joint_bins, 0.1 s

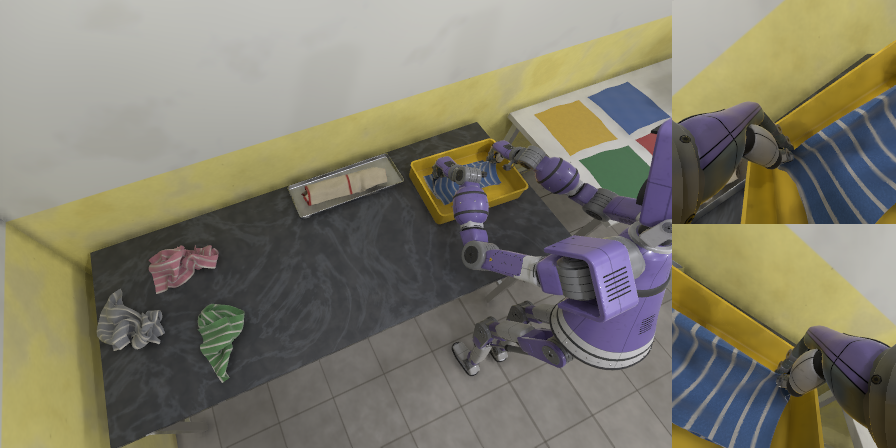R joints 53 14 -36 82 2 -65 40, 627 -107 93, 20 -2 -98, 98 -7 20, 0, tips 15 43 123, 22 52 126, 4 51 125, -13 47 121. L joints 52 14 -28 78 10 -59 23, 642 124 94, 20 -2 -98, -98 6 -20, 0, tips 17 -42 124, 23 -54 127, 7 -51 126, -13 -47 122. Torso joints 499. Base. Camera -30 881 1308, 45 -19 -87, -39 -92 0

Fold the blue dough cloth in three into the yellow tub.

129 126 127 117 125 139 129 0 128 128 128 128 128 128 128 128 128 128 128 128 132 124 127 113 128 137 127 0 128 128 128 128 128 128 128 128 128 128 128 128 128 128 128 128
